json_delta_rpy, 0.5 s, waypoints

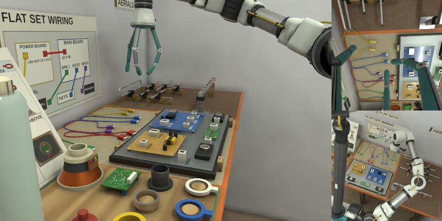R 698 -160 909, 1 7 -100, -86 51 3, 78, tips 0 -96 200, 17 10 199, -17 10 199. Base. Camera 321 669 1042, 32 -90 -29, -94 -33 1

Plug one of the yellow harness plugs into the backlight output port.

{"arm": {"position": {"x": 78.9, "y": -5.9, "z": -105.7}, "rotation": {"roll": -5.0, "pitch": -2.9, "yaw": 26.8}, "index": {"index_x": 0.1, "index_y": 0.0, "index_z": 0.0}, "middle": {"middle_x": -0.1, "middle_y": 0.0, "middle_z": -0.1}}, "base": {"forward": 0.0, "left": 0.1, "turn_left": 0.0}}
